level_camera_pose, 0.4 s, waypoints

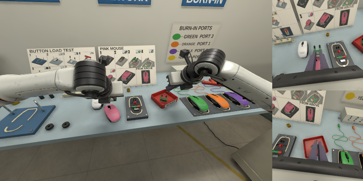R 185 289 421, -9 77 63, 99 0 14, 6. L -122 291 345, -9 76 65, 99 1 12, 15. Base. Head 0 36. Camera 392, 0 59 81, 100 0 0
R546572355491577563599500514006 L470573336491576565599501512015 B500500500 E500500

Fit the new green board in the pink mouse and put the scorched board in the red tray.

R546572355490577563599500515006 L492577341492576565599500513011 E500499
